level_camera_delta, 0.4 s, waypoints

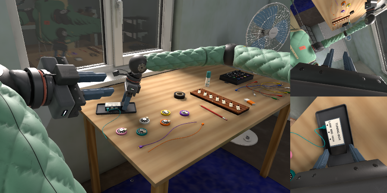R -92 476 929, -32 95 -5, -14 0 99, 64. L -87 175 432, 71 21 68, -48 -56 68, 30. Camera 1223, 1 42 91, 100 -2 0

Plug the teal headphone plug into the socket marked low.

R500444500500500500521 L500500500500500500500
